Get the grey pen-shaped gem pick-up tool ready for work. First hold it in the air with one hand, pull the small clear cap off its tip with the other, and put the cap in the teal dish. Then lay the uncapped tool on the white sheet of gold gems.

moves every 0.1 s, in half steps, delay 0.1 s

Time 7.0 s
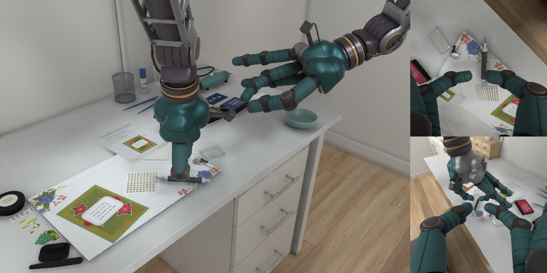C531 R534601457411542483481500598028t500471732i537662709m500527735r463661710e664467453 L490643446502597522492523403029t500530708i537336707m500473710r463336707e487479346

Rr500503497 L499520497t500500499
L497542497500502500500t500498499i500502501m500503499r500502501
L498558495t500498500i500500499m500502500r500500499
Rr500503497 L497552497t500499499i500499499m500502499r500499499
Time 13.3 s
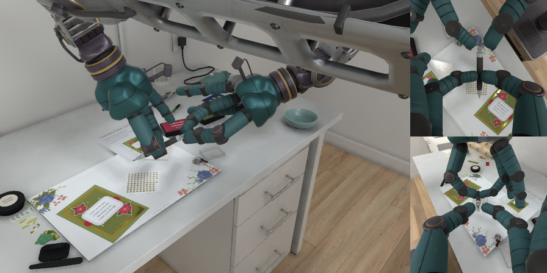C531 R495620449411543483481500598013t500478731i537659711m500519735r463660710e641494463 L475629446542591508519500402005t500520708i537374732m500486711r463374732e477507342

Rt500505500m500495500
Rt500501500m500499500
Rt500505498i500504496m500492496r500503497
Rt500509496i500499501m500484493r500499501
Rt500513494i500494505m500480490r500494505
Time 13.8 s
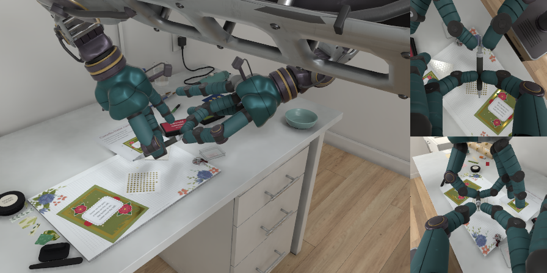C531 R495620449411543483481500598008t500480732i537658712m500516735r463658712e641494463 L475629446542591508519500402005t500520708i537374732m500486711r463374732e477507342

Ri500491507m500481492r500491507
Ri500490507m500481492r500490508 Li500501501r500501500
Rt500512495i500492505r500491506
Ri500497502r500494504
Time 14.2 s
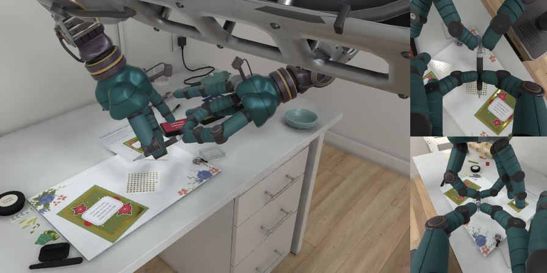C531 R495620449411543483481500598005t500481731i537647721m500514734r463649719e641495463 L475629446542591508519500402005t500520708i537375732m500486711r463375732e477507342

hold
Ri500504497r500502499
hold
L500496496
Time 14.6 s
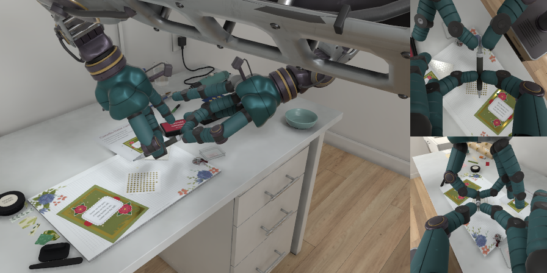C531 R495620449411543483481500598005t500481731i537639726m500514734r463639726e641495463 L475629446542591508519500402005t500520708i537375733m500486711r463376732e477507342

hold
hold
R505494498t500518492m500472487
R511492500t500519492m500470486
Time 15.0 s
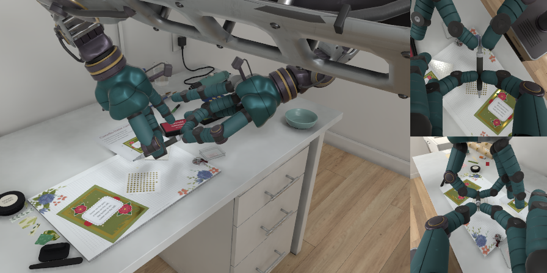C531 R495620449411542483481500598005t500481731i537635729m500514734r463642724e641495463 L475629446542591508519500402005t500520708i537375733m500486711r463376732e477507342

R517488501t500520491m500470485
R522486500
R528482501
R533480503
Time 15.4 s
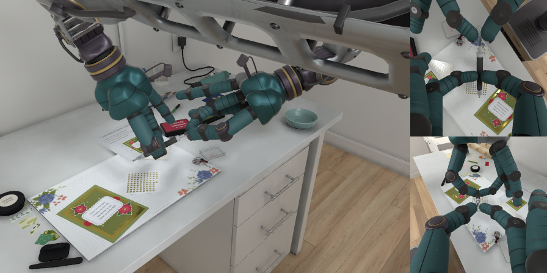C531 R499618449411543483481500598003t500482731i537635729m500514734r463642724e644492463 L475629446542591508519500402005t500520708i537375733m500486711r463376732e477507342

R538478503
R535480504
R523486501
hold
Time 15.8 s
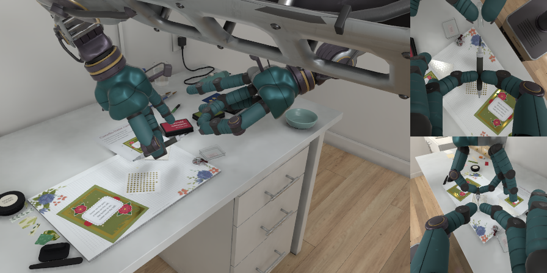C531 R506614451411543483481500598004t500482731i537635729m500514734r463642724e649487462 L475629445542591508519500402005t500520708i537375733m500486711r463376732e477507342

L499498497
hold
hold
hold
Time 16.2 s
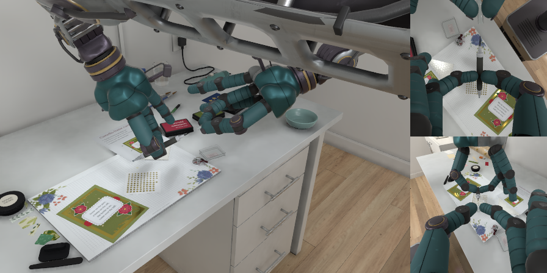C531 R506614451411543483481500598004t500482731i537635729m500514734r463642724e649486461 L474629446542591508519500402005t500520708i537375733m500486711r463376732e477508342

R522498515500500496500 L497498497501500503500
R545502538502500490500 L493500495501498507500
R569504559503500482500 L491502496502498512500
R576506566504498480500 L491504496504498512500
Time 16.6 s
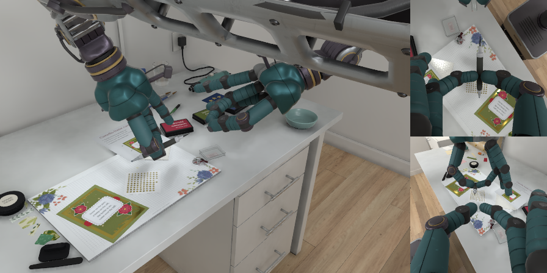C531 R512615456413546483481500598004t500482731i537635729m500514734r463642724e649483461 L474630445539592509520501402005t500520708i537375733m500486711r463376732e477506341

R580506572505500478500 L489506495504498512500
R582510573505500476500 L487506495503498514500
R584508574505500476500 L488506497503500514500
R584508574505498476500 L488504497503500514500
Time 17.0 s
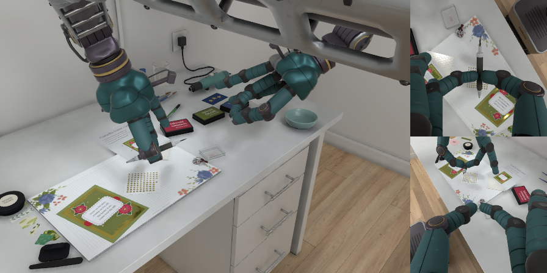C531 R529618471421559485481500598004t500482731i537635729m500514734r463642724e648471457 L471632445530595511521504402005t500520708i537375733m500486711r463376732e476501340

R584510574504500476500e456464486 L486506496503498514500
R580510572504500476500 L489506495504498512500
R580510572505500476500 L489506495504498512500
R582512573506500474500 L489506495503500514500e503494503
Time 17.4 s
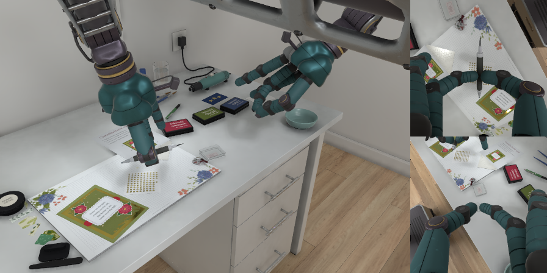C531 R546621486430570486481501598004t500482731i537635729m500514734r463642724e642464454 L468634445521597512521508403005t500520708i537375733m500486711r463376732e477497339

R584512574506500474500 L490506498503500514500
R582512575506500474500 L488508497503500514500
R582516575505500476500 L486508496503500514500
R580516572507500477500 L489506495503500514500
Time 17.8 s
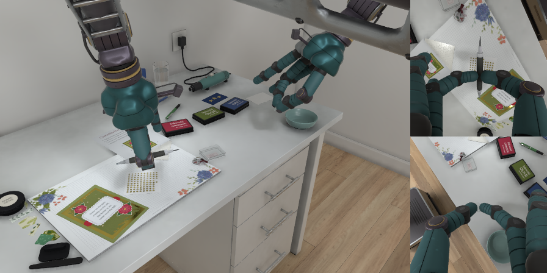C531 R563625502442581488481501598004t500482731i537635729m500514734r463642724e637462453 L465637445512598514521512403005t500520708i537375733m500486711r463376732e477493339

R580516572507500477500 L489506495504498512500
R581516570506500474500 L491506496504500512500
R581518570506502474500e456530508 L489506495502500512500
R576518568507502477500 L491506496502500512500
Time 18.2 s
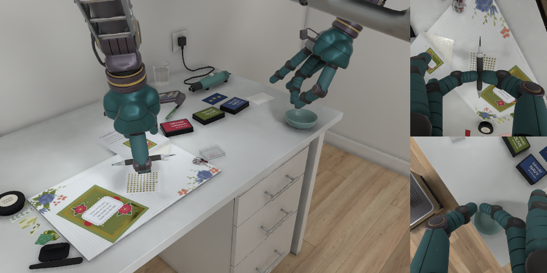C531 R580629517455589490480501598004t500482731i537635729m500514734r463642724e633466454 L462639445503599516520516403005t500520708i537375733m500486711r463376732e479489340

R563514556506500481500 L491504496501500509500
R546508541506500485500 L496502498501500507500
R523504518 L497498497500500504500
R507500503
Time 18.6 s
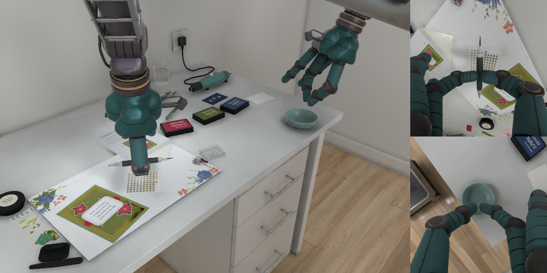C531 R592632528465593492480501598004t500482731i537635729m500514734r463642724e628471456 L461641445497598517519517403005t500520708i537375733m500486711r463376732e481486342

hold
Lt500490494m500512494
hold
R501496498501500498500
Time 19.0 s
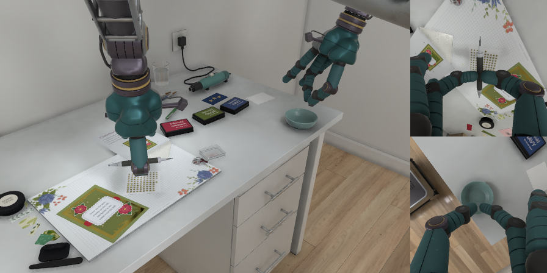C531 R592633529466594493481500598004t500482731i537635729m500514734r463642724e628471456 L461640445497598517519517403005t500520708i537375733m500486711r463376732e481486342

L501498498
L501498498
hold
L501496498
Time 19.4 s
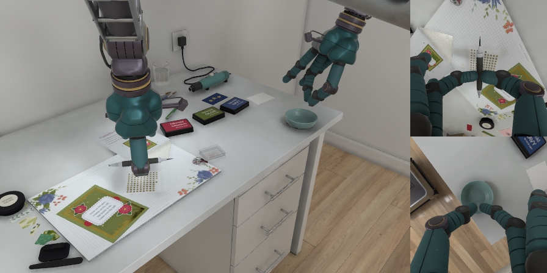C531 R592633529466594493481500598004t500482731i537635729m500514734r463642724e627471455 L461641445497598517519517403005t500520708i537375733m500486711r463376732e481486343

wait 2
R492518494
R483540489
R478556486
R478552491
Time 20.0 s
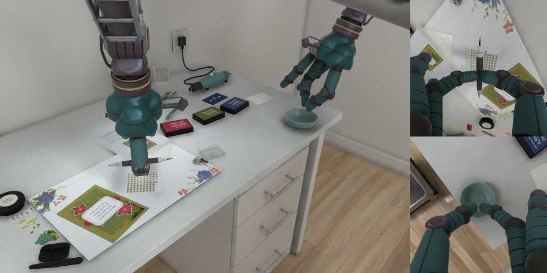C531 R590639528467594493481501598004t500482731i537635729m500514734r463642724e626474456 L461641445497598517519517403005t500520708i537375733m500486711r463376732e482486343

R482542492
R487528495t500514494i500506497m500477490
R494512498t500505498i500502499m500492497
Rt500499500i500501500m500501500
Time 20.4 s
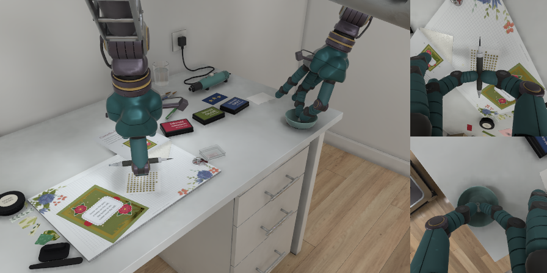C531 R587647527467594493481501598004t500482731i537635729m500514734r463642724e624481458 L461641445497598517519517403005t500520708i537375733m500486711r463376732e482486343

R500496496t500499500
Rt500498500m500501500
Rt500498500i500498501m500501499
Rt500496500i500504498m500505499r500504497
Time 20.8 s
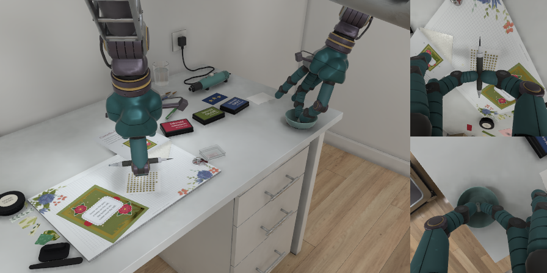C531 R586648527466594493481500598009t500480731i537635728m500517735r463642724e624481458 L461641445497598517519517403005t500520708i537375733m500486711r463376732e482486343

Rt500496499i500503498
Rt500497500i500511493r500508495
R503490499t500499500i500516489r500512491 L501500498
R509472499t500500501i500520485m500500501r500513490 L499520497
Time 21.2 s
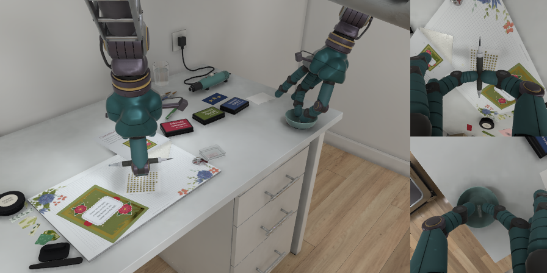C531 R586648527466594493481500598017t500476731i537642724m500521734r463649720e624481458 L461641445497598517519517403005t500520708i537375733m500486711r463376732e482486343

R519448501t500500501i500516487m500500501r500511490 L499540497
R527422503i500511491r500506494 L500552496
R532408502i500510491r500506494e509452484 L499548497
R533404503i500506494r500508493e508452482 L500538496
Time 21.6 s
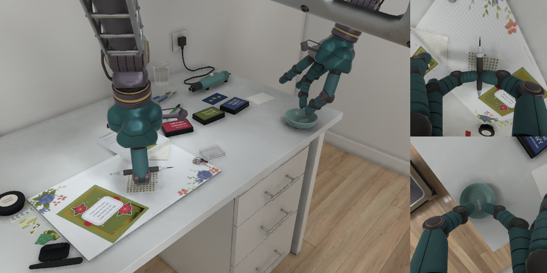C531 R590637528466594494481499598018t500476732i537658712m500522735r463655715e627474457 L461649445497599516519517403005t500520708i537375733m500486711r463376732e481492345

R529410503i500506494e507460483 L499524497t500493496m500509496
R523430501i500506494e506474490 L501510498t500498499m500503499
R515450500i500506494r500506494e502488496 L501502498t500501500m500499500
R507476499i500506494r500505495e497506503 Lt500502500m500498500
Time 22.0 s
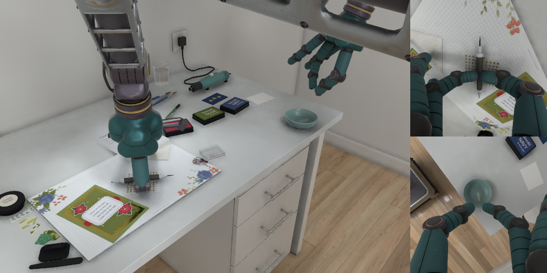C531 R596621529466594495481499598018t500476732i537658712m500522735r463660710e630462452 L460654445497599517519517403006t500520708i537375733m500486711r463376732e481497346

Rr500505495e494512504 Lt500503500m500497500
Ri500507494r500506494 Lt500504500i500491495m500494500r500491496
R500496496 Lt500509500i500478488m500490500r500478488
R502494496 Lt500506500i500473484r500478487
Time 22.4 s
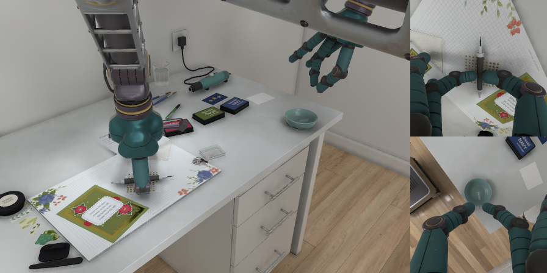C531 R596620529466594493481500598018t500476732i537660711m500522735r463660711e630461452 L460655445497598517519517403013t500523708i537371730m500482711r463371730e482496346

Li500479486r500479486
Li500482486r500482487
Li500487490r500487490
Li500491493m500499499r500490492
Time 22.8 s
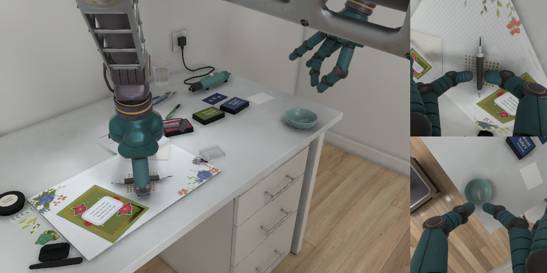C531 R597619529466594493481500598018t500476732i537664707m500522735r463660711e630461452 L460655445497598517519518403025t500528708i537343712m500475711r463344713e482496346

R500496496 L500496496i500496497
Lr500496497
hold
hold
R499496497t500497500m500503500 L501478498
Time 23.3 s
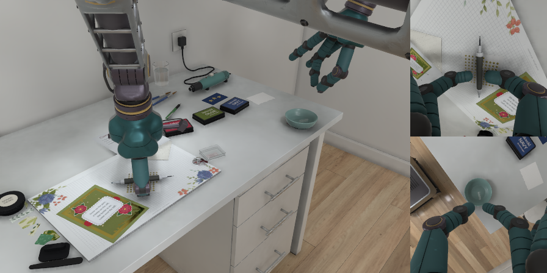C531 R597620529466594493481500598018t500476732i537664707m500522735r463659711e630461452 L460655445497598517519517403026t500529708i537336707m500474710r463336706e481496346

Rt500491500m500509500 L501456498t500503500i500499499m500497500
Rt500486500m500514500 L499426497t500508500m500492500
Rt500486500m500513500 L499408497t500511502m500489502
L501396498m500491502
